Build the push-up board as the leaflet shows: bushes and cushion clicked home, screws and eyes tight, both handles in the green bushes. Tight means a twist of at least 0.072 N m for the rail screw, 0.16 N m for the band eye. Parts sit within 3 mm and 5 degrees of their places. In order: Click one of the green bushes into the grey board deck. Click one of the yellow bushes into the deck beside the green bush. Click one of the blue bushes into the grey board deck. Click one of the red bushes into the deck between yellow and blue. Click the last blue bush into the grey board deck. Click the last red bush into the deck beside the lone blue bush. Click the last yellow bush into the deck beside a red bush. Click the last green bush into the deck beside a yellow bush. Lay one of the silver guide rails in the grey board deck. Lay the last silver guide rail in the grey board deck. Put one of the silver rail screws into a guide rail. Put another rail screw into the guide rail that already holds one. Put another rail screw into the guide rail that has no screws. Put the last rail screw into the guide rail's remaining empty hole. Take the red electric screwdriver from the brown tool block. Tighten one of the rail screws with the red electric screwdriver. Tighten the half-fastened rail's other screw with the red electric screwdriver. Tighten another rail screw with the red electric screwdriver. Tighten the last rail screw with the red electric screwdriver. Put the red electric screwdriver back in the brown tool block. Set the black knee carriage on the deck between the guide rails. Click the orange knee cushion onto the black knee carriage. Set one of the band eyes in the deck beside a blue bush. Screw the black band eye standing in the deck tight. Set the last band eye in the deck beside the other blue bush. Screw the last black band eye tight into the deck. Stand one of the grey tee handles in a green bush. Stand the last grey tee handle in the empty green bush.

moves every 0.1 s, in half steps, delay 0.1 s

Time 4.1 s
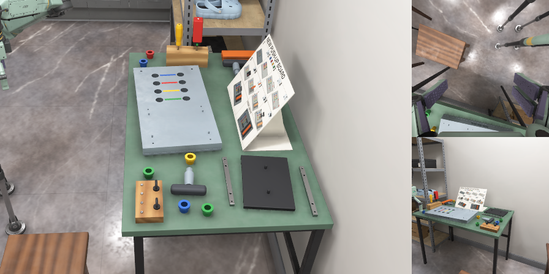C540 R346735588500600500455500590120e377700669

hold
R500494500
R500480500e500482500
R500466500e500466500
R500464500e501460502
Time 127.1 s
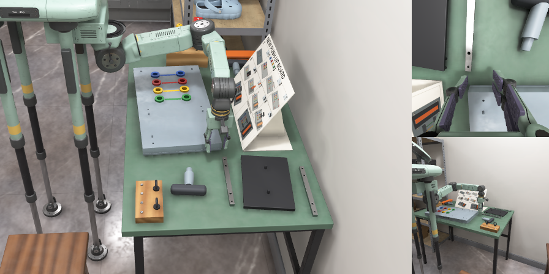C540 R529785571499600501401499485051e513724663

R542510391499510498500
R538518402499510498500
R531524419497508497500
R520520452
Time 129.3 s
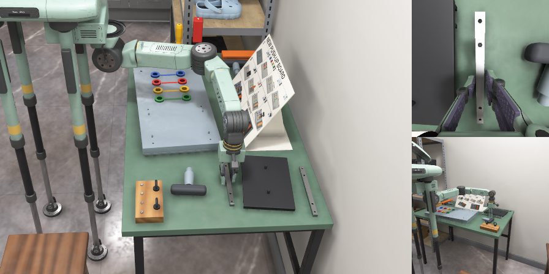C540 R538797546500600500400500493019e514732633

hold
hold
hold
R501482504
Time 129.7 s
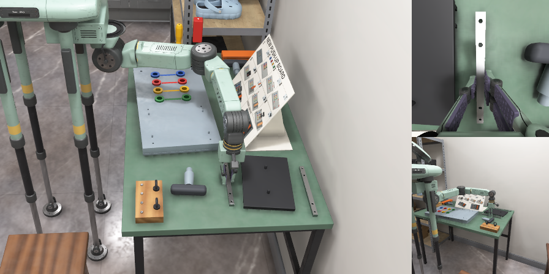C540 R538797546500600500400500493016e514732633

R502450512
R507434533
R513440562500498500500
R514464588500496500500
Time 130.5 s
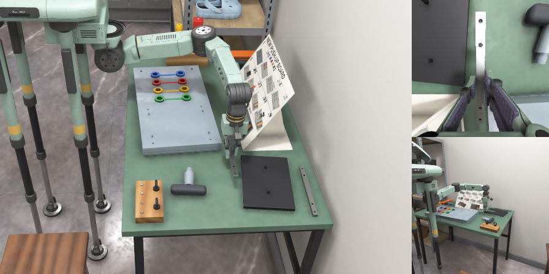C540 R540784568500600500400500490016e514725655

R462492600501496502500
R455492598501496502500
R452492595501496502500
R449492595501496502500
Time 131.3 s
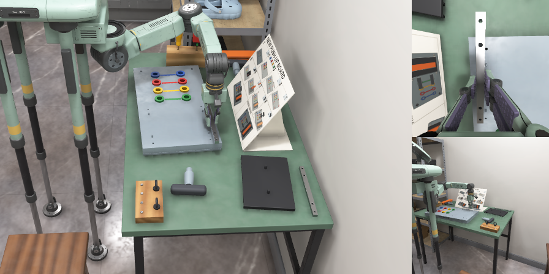C540 R523781608501600500401501485016e500722695

R485510529
R498504507
R502502499501498502500
hold
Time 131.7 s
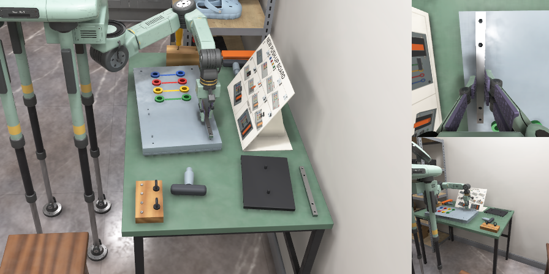C540 R519783615500600500401500484016e495723703

R500500500
hold
R500502500
R500506500
R500510500
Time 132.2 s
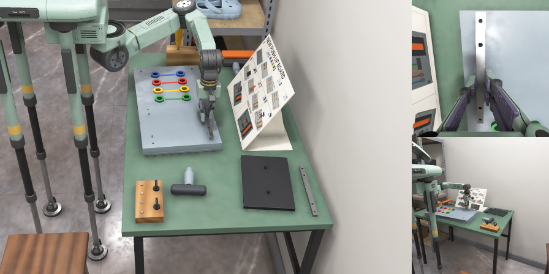C540 R519783615500600501401500484016e495723702

R500512500
R500510500
hold
hold
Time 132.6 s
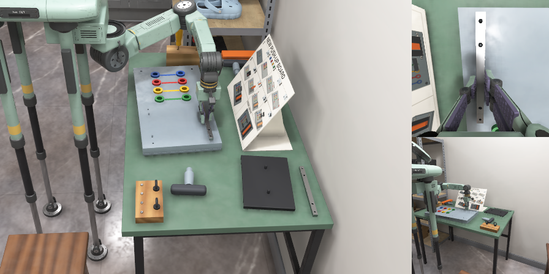C540 R519786615500600501401500484016e496724702

hold
R500504500
R500510500
R500510500
hold
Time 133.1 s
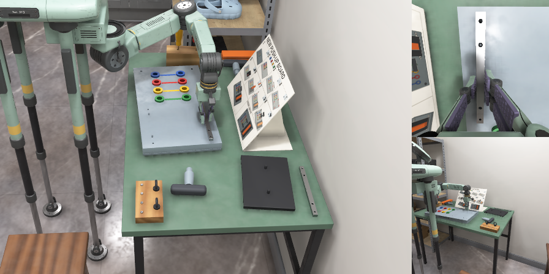C540 R519787615500600501401500484016e496725702

hold
R500500500500500500514
hold
R500498500
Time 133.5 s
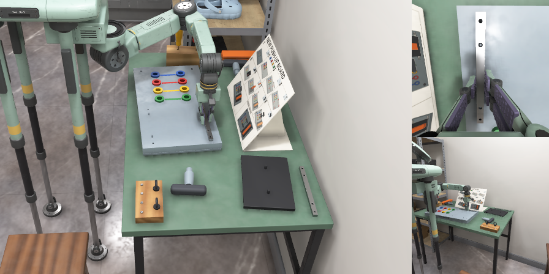C540 R519787615500600501401500484017e496725703

R500492500
R500466500
R500444500
R500454500
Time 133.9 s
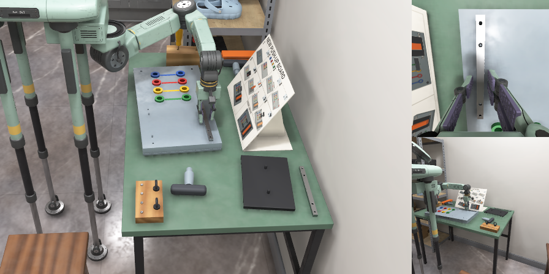C540 R519782615500600500401500484030e495723702

hold
R500500500
hold
B500500499
B507498490
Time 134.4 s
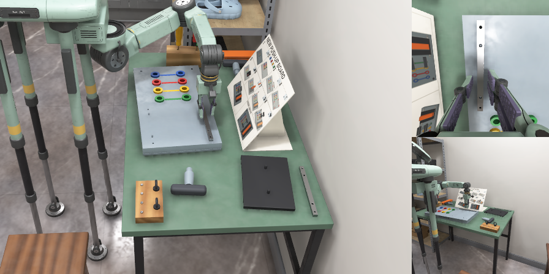C540 R519779615500600501401500484030e495721702

B521493474
B535487456
B545483443
B548482438
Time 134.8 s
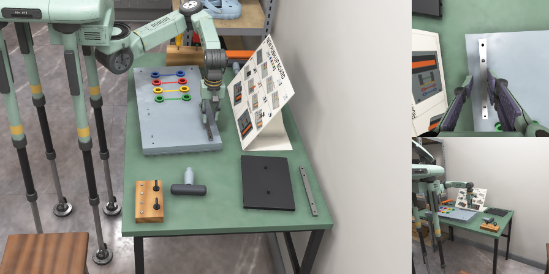C540 R524778604500600500400500490030e506721692

B547483440
B539486451
B527490466
B511496485
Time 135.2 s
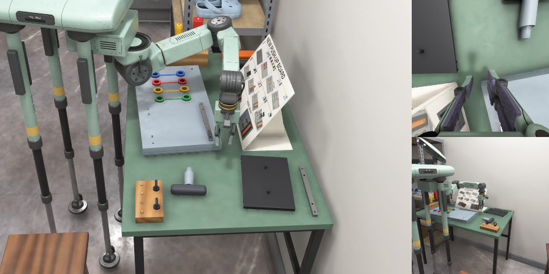C540 R535779572500600501400500507030e531721662

hold
hold
hold
hold
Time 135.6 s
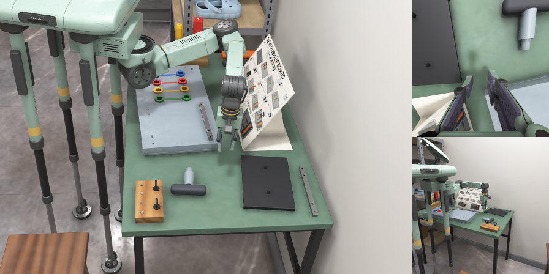C540 R535778568500600501400500509030e535721657

hold
hold
R541504484500498497500
R582508464499496496500
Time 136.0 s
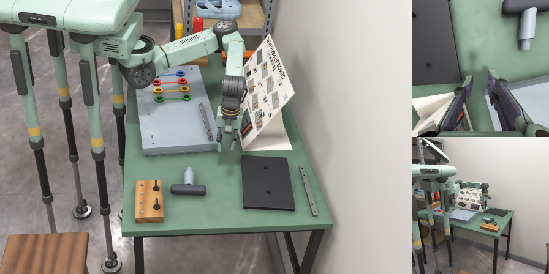C540 R536779567500600501400500509030e535721658

R606512455500494494500
R606512455500494494500
R604510456499494493500
R604510456498494491500
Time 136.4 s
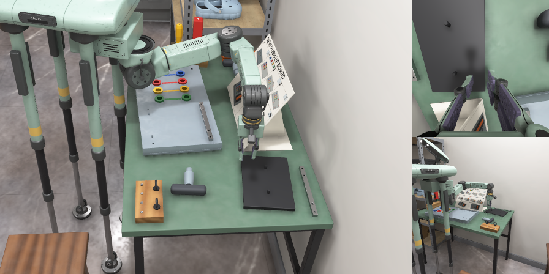C540 R556781559503600501400503505030e538722648

R606510455498494491500
R606510455498494491500
R606510455499494493500
R604512456501496492500
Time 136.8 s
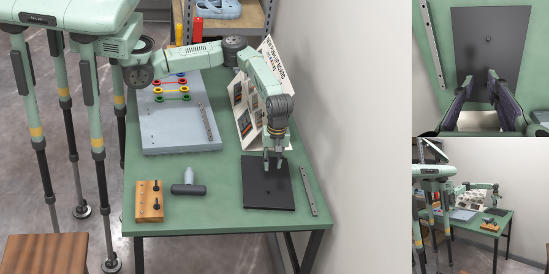C540 R578783549507600500400507501030e541724636

R602512456499496490500
R602512456499494490500
R593518461498494491500
R579524467499496493500
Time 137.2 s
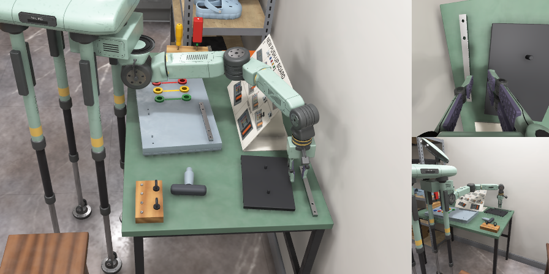C540 R598785540511599501401511497030e543727618

R549520480
R518510493
hold
hold
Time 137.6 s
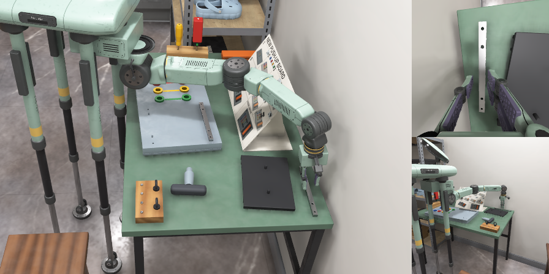C540 R606789537513599501401513496030e542731607

R502500499
hold
R500502500
R498514501
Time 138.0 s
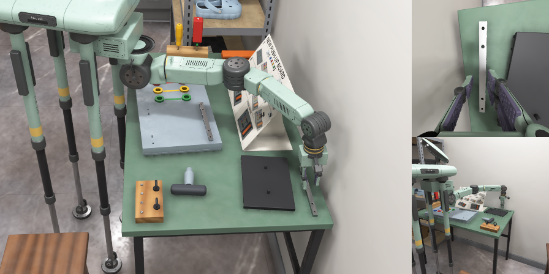C540 R607789537514599501401514496030e542731607

R497528503
R497538500
R498536501
R499522498
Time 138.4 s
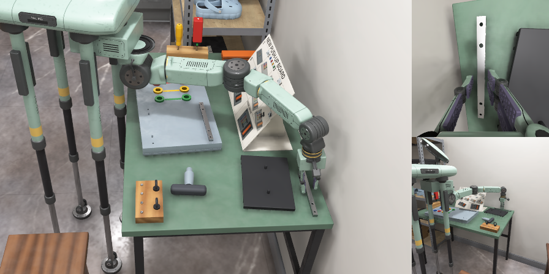C540 R606795537514599501401514496030e542733608

hold
hold
hold
R500500500500500500478
hold
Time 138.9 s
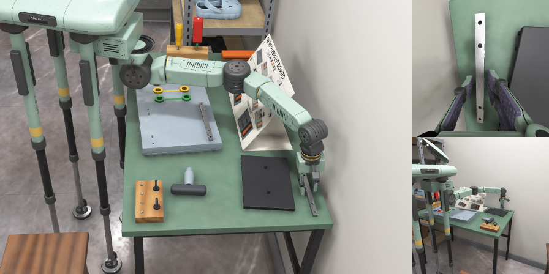C540 R606796537514599501401514496030e542734608

hold
hold
hold
hold
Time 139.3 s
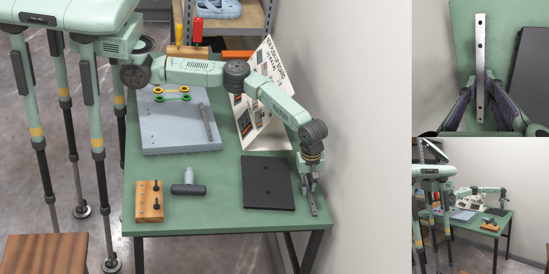C540 R606796537514599501401514496016e542734608

hold
hold
R500480500
R500444500
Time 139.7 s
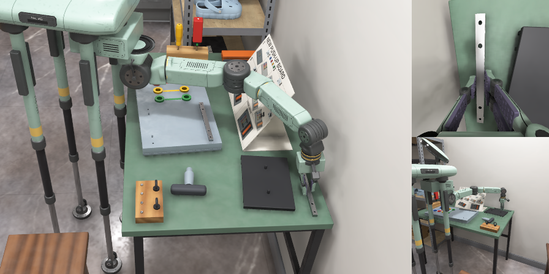C540 R606796537514599501401514496016e542734608

R500412500
R500400500
R500404500
R500404500
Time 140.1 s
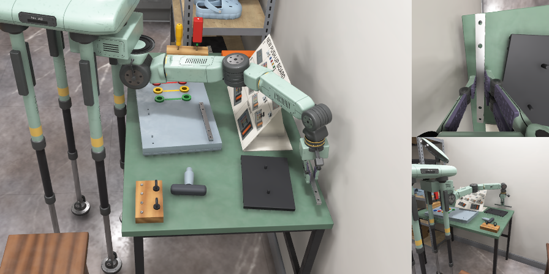C540 R606779537514599501401514496016e541727607

R500428500
R500464500
R500492500
hold
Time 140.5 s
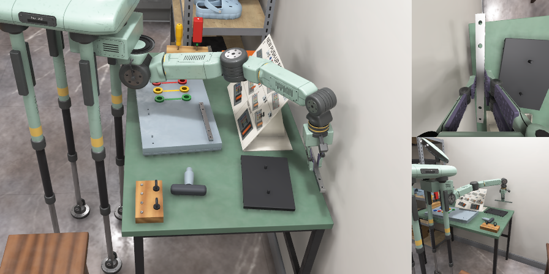C540 R606767537514599501401514496016e540720605

hold
B497500499
B490499497
B480497492
B469495488
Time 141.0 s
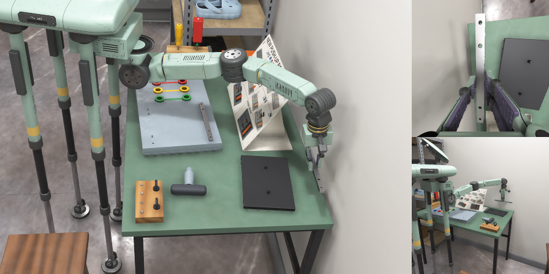C540 R605768537513599501401513496016e538720604

B460493484
B450492480
B442491477
B436491474
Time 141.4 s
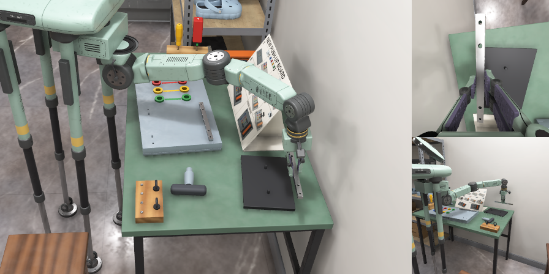C540 R585768528514599500401513501016e521720599

B432491473
B430490472
B430490472
B430490472
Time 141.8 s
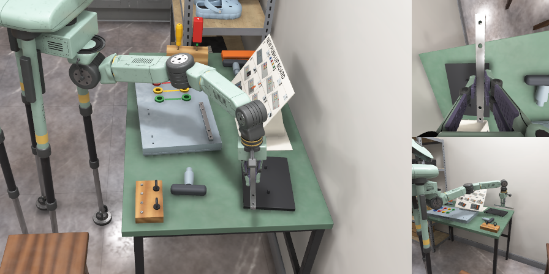C540 R548767516514599499401514508016e491720591

B433491473
B436491474
B442491477
B450492480
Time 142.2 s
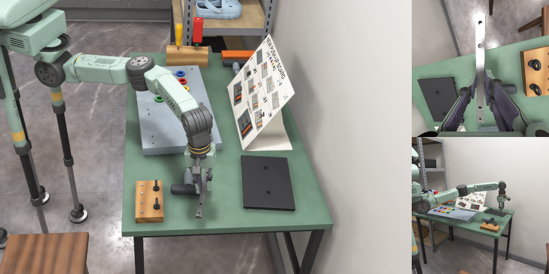C540 R510767505514599498402514516016e459720585

B459494483
B468495487
B478496491
B489498496
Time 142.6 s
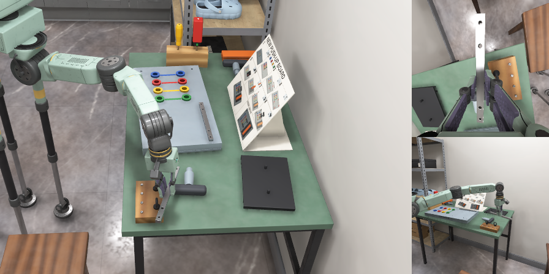C540 R486767500514599498403514521016e438720582

hold
hold
hold
hold
